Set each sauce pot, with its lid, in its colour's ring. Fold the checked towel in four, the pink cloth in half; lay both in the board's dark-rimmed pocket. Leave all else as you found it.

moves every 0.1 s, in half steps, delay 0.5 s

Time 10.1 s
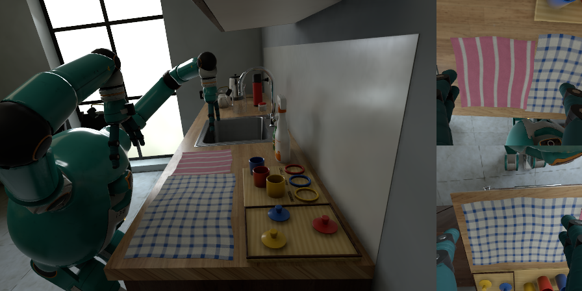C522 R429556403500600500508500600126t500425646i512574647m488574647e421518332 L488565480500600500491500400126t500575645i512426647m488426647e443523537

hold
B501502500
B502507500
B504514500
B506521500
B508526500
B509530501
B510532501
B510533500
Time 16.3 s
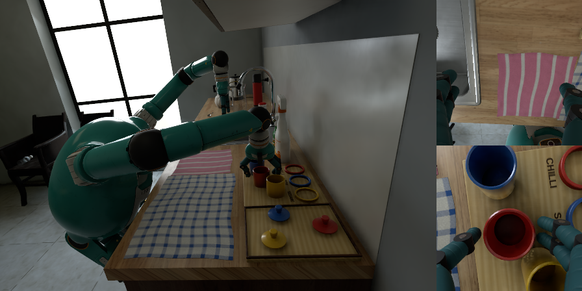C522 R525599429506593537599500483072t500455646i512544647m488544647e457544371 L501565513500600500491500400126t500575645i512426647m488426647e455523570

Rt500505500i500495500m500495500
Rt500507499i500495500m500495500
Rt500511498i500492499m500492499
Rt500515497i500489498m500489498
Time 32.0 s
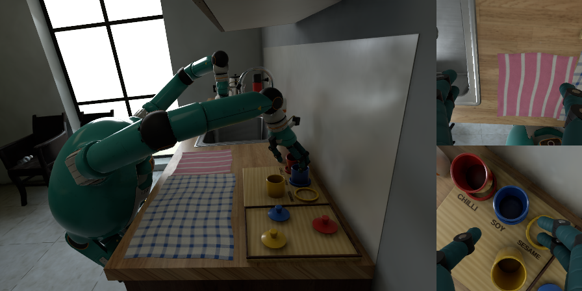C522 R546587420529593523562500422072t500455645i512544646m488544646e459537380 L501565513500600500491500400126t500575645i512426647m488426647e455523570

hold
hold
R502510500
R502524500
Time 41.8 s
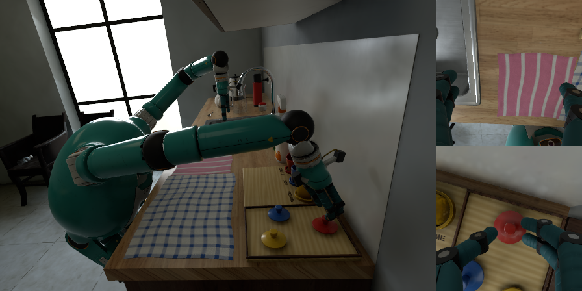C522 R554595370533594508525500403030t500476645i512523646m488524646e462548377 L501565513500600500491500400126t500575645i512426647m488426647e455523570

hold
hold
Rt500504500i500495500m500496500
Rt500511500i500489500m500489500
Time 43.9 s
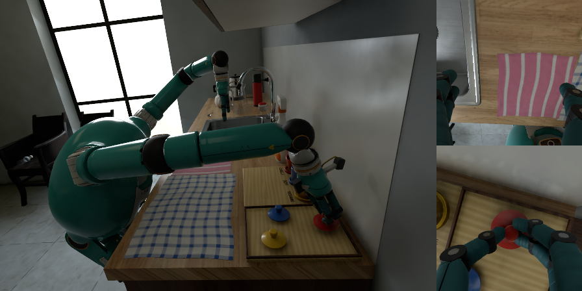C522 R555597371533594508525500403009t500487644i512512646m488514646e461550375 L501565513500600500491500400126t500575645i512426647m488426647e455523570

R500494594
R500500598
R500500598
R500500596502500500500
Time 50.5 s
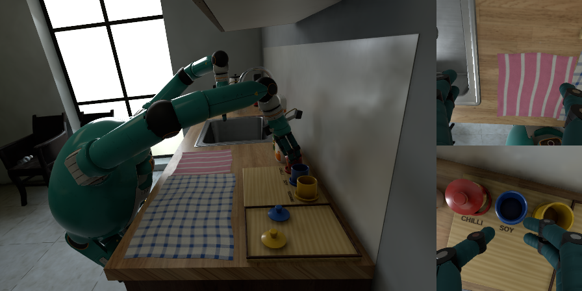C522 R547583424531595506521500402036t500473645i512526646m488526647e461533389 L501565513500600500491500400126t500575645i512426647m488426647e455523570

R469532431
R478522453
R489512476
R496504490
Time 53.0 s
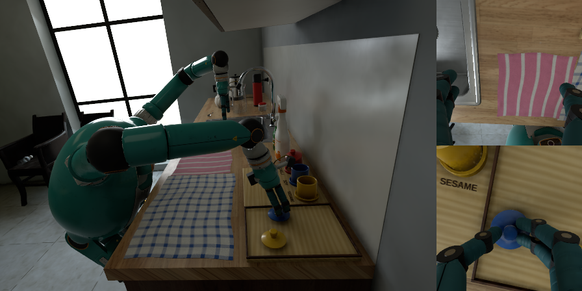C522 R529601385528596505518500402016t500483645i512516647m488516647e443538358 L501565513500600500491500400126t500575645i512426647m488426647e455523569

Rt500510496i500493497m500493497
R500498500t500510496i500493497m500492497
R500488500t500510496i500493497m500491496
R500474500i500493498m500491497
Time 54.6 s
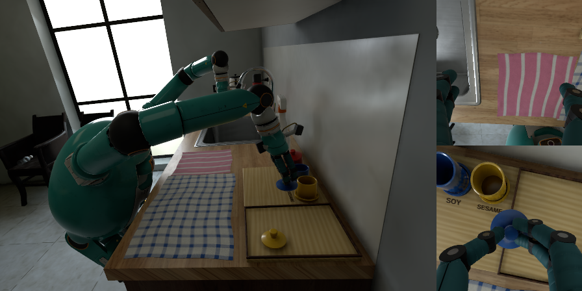C522 R539583396528596505518500402010t500486645i512512646m488514646e451533371 L501565513500600501491501400126t500575645i512426647m488426647e455523569

R512500512
R504500504
hold
hold
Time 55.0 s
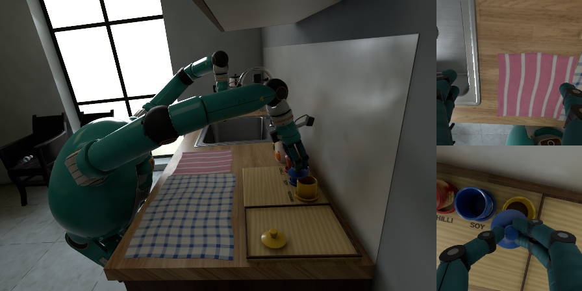C522 R551583411528596505518500402009t500486645i512512646m488514646e463537390 L501565513500600501491501400126t500575645i512426647m488426647e455523569

R502500508
R505502520
R511506538
R514508551
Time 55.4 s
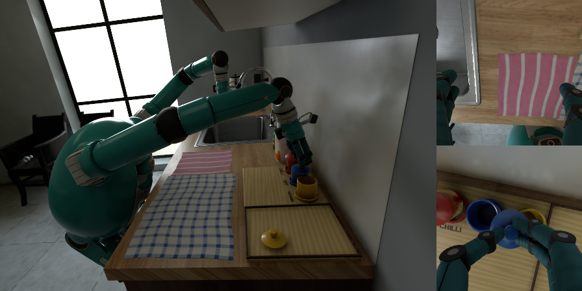C522 R554583415528596505518500402009t500486645i512512646m488514646e466539396 L501564513500600500491500400126t500575645i512426647m488426647e455523569

R512510546
R509512534
R505514518
R502516508
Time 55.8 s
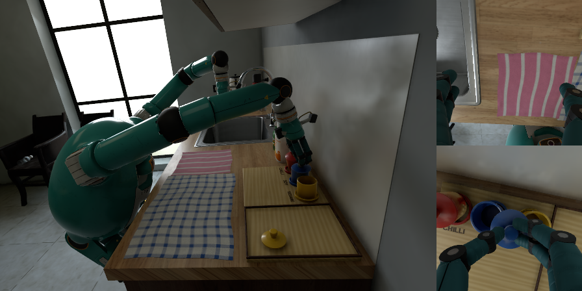C522 R555584418528596505518500402009t500486645i512512646m488514646e466540398 L501565513500600500491500400126t500575645i512426647m488426647e455523569

R500512502
R500508498
hold
hold
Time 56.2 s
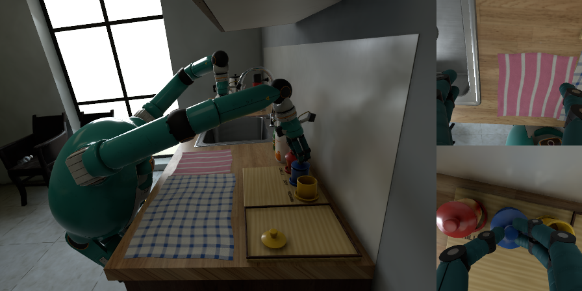C522 R558586427528596505518500402009t500486645i512512646m488514646e469543408 L501565513500600500491500400126t500575645i512426647m488426647e455523569

hold
Rt500503499i500498499m500496499
Rt500499500i500499500m500499500
Rt500499500i500502500m500502500
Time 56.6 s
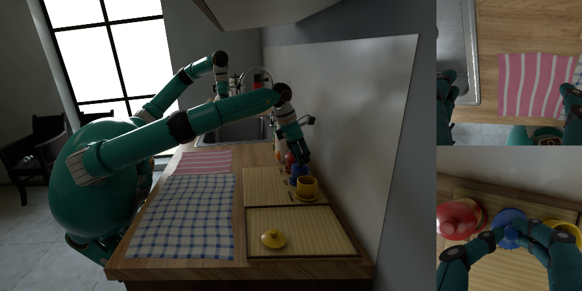C522 R558589427528596505518500402010t500486645i512512646m488514646e469544408 L501565513500600500491500400126t500575645i512426647m488426647e455523569

Rt500498500i500503500m500503500
Rt500497500i500504500m500504500
Rt500495500i500507500m500506500
hold
Rt500497500m500503500
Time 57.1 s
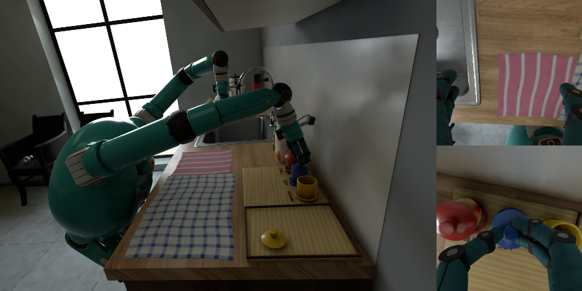C522 R558589427528596505518500402012t500485645i512513646m488514647e469544408 L501565513500600500491500400126t500575645i512426647m488426647e455523569

hold
hold
R500496500t500494500i500505500m500505500
R498486500
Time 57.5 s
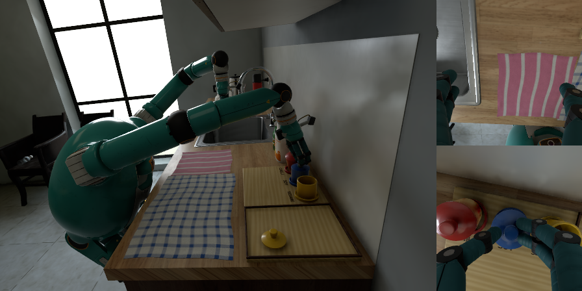C522 R558589427528596505518500402021t500481645i512518646m488519647e469544408 L501565513500600500491500400126t500575645i512426647m488426647e455523569

R492476490
R483472471500502500500i500502500
R472478447e479462429
R461490428500504502500e463460409
R453498416
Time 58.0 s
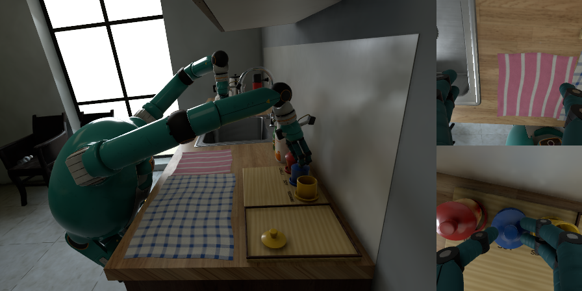C522 R558588427528596505518500402030t500476645i512523646m488523647e469544408 L501565513500600500491500400126t500575645i512426647m488426647e455523569

R449502414502504502500
R449502412502504502500
R449502412500504502500
R449502412500504504500e449492430
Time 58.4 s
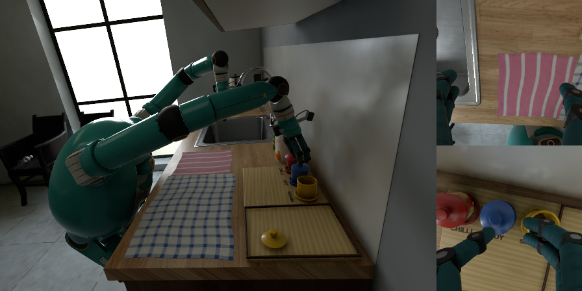C522 R553583419529596504516499401036t500473645i512526646m488526647e466539399 L501564513500600500491500400126t500575645i512426647m488426647e455523570

R451504412e450494438
R451510412500502502500
R451518414500502502500
R453526418
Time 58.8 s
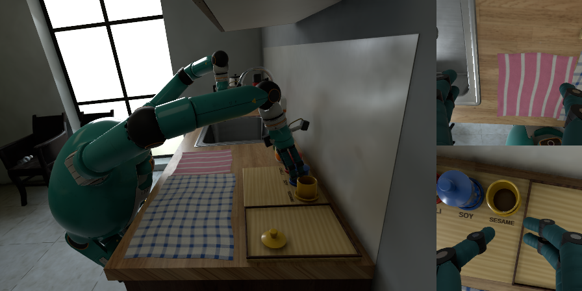C522 R542583400528596504513500401036t500473645i512526646m488526647e456534378 L501565513500600500491500400126t500575645i512426647m488426647e455523570

R457528422
R462526435
R474518455
R485510473
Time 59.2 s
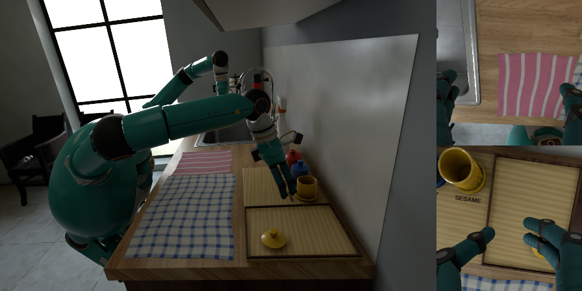C522 R531585381527596503511500401036t500473645i512526646m488526647e444533362 L501565513500600500491500400126t500575645i512426647m488426647e455523570

hold
hold
hold
hold
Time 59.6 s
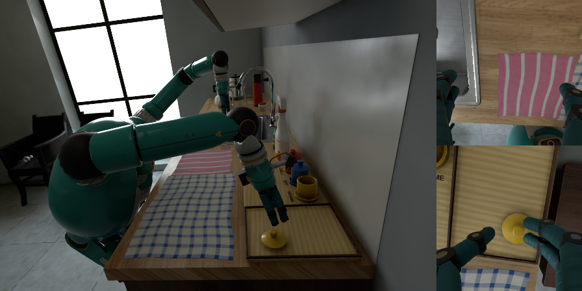C522 R522591365526596503511500401036t500473645i512526646m488526647e434537351 L501565513500600500491500400126t500575645i512426647m488426647e455523570

R500508498i500499500m500499500e500496502
R500518498t500505499i500496499m500495499
R502528500t500501500i500499500m500499500
R500534498t500505499i500496499m500495499
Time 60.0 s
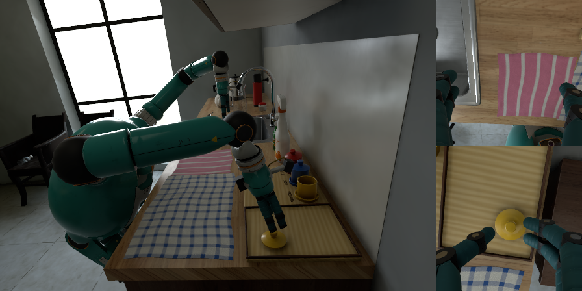C522 R520591363526596503511500401036t500473645i512526646m488526647e432538349 L501565513500600500491500400126t500575645i512426647m488426647e455523570

R500530498t500500501i500499501m500500501
R500524498t500503500i500497500m500497500
R500516500t500499501i500500501m500501501
R500510500i500501500m500501500
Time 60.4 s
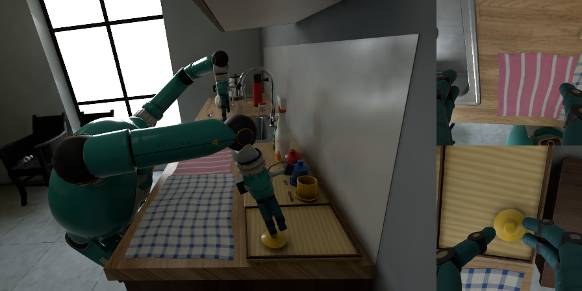C522 R521594363526596503511500401031t500475645i512524646m488524646e432538349 L501565513500600500491500400126t500575645i512426647m488426647e455523569

R500506500
hold
hold
Rt500509500i500492500m500491500
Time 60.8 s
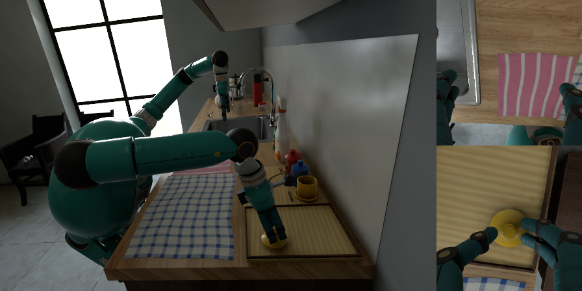C522 R521600362526596503511500401028t500477645i512522646m488522647e432540349 L501565513500600500491500400126t500575645i512426647m488426647e455523569

Rt500502500i500499500m500498500
Rt500506498i500495499m500495499
Rt500505500i500495500m500494500
Rt500504500i500496500m500495500
Rt500503501i500496501m500495500
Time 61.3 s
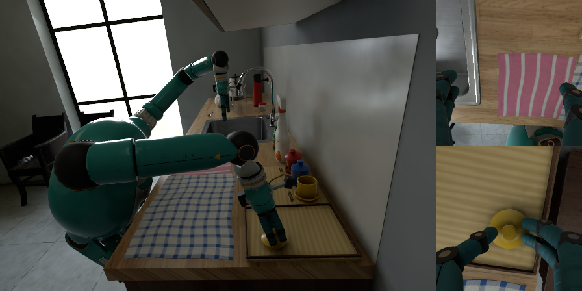C522 R521601362526596503511500401029t500476646i512523646m488523647e432540348 L501565513500600500491500400126t500575645i512426647m488426647e455523569

Rt500499500i500495500m500499500
Rt500503499i500498499m500497499
Rt500506497i500498498m500495498
Rt500507497i500498498m500495498
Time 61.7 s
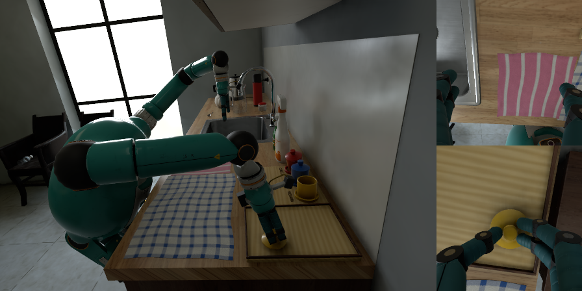C522 R521601362526596503511500401015t500484645i512517646m488516647e432540348 L501565513500600500491500400126t500575645i512426647m488426647e455523569

R500494500t500507497i500496498m500494497
R500482500t500507498m500493498
R502462504
R506442508i500496499m500493498
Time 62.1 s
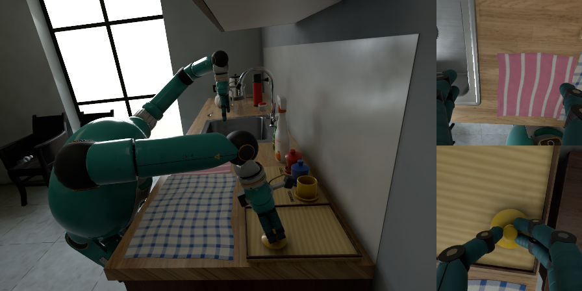C522 R521601362526596503511500401012t500484645i512513646m488514647e432540348 L501565513500600500491500400126t500575645i512426647m488426647e455523569

R517434519t500508497i500495499m500492497e519474525
R533440533
R548456550t500509497i500494498m500491497
R560476560
